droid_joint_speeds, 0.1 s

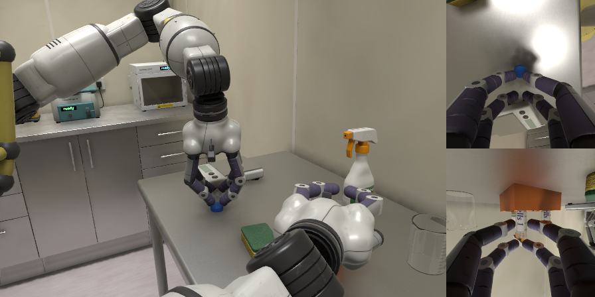R joints 68 24 -70 79 116 -26 -138, 910 114 114, 34 92 -20, -94 35 0, 28, tips 29 -24 234, 29 29 235, -29 17 235, -29 -17 235. L joints 122 36 -124 111 107 -81 71, 619 318 41, -3 21 -98, -99 -12 0, 10, tips 29 15 235, 29 -21 235, -29 -17 234, -29 17 234. Torso joints 590. Camera 767 -521 448, -14 94 -31, 99 13 -4

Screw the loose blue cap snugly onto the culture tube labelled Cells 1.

[0.00, 0.00, 0.00, 0.00, 0.00, 0.00, 0.00, 0.87, 0.000, 0.000, 0.000, 0.000, 0.000, 0.000, 0.000, -0.015, 0.001, 0.000, 0.015, 0.001, 0.00, 0.00, 0.00, 0.00, 0.00, 0.00, 0.00, 0.95, 0.000, 0.000, 0.000, 0.000, 0.000, 0.000, 0.000, 0.012, 0.000, 0.000, -0.012, 0.000, 0.000]
